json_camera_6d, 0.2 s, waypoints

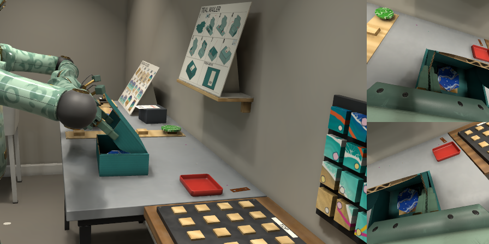R -218 41 1236, 68 66 33, 19 28 -94, 2. L -270 -7 1430, 68 64 35, 30 19 -93, 2. Base. Camera 468, 7 -97 -23
{"right": {"position": [-0.218, 0.041, 1.236], "rotation": [0.710, -0.701, -0.068, 0.189, 0.282, -0.941], "gripper": 0.002}, "left": {"position": [-0.270, -0.007, 1.430], "rotation": [0.669, -0.741, 0.062, 0.300, 0.192, -0.934], "gripper": 0.002}, "base": [0.000, 0.000, 0.000]}

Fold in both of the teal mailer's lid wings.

{"right": {"position": [-0.223, 0.048, 1.238], "rotation": [0.686, -0.725, -0.066, 0.204, 0.279, -0.938], "gripper": 0.000}, "left": {"position": [-0.275, 0.003, 1.430], "rotation": [0.657, -0.753, 0.042, 0.286, 0.197, -0.938], "gripper": 0.000}, "base": [0.000, 0.000, 0.000]}
